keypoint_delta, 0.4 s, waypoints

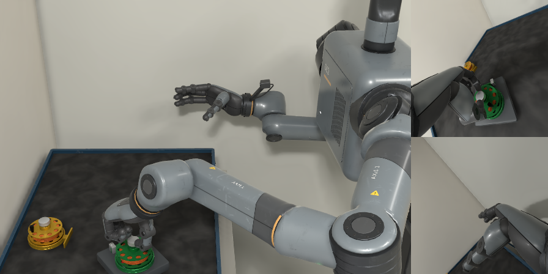R -31 617 1298, -78 6 -63, -62 -21 75, 96, tips 17 -13 122, 29 106 123, 6 107 125, -18 107 121. L -145 716 862, -1 100 0, 82 0 -57, 9, tips 17 -28 108, 26 -65 109, 6 -44 74, -13 -40 66. Base. Camera 783, 0 48 88, 100 0 0

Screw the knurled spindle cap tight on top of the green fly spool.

R500500500 L498501502481499498519499503t502492496i499510495m500500495r500500495 B500500500
